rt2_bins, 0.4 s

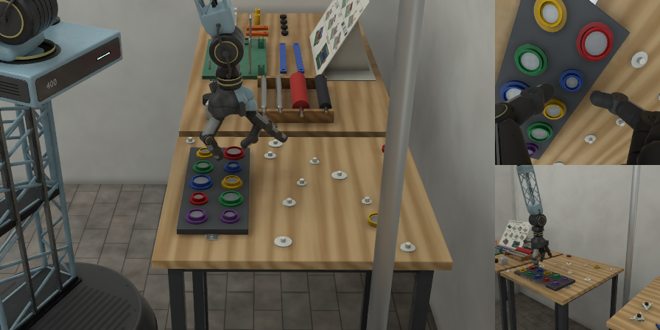R 546 161 71, 3 5 -100, 60 80 6, 49, tips 0 -45 172, 30 125 157, 0 27 160, -30 122 159. Camera 1299 -1281 934, -39 78 -49, 90 44 0

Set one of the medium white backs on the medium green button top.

0 138 155 127 128 127 149 209 128 137 121 128 128 128 128 125 128 128 128 128
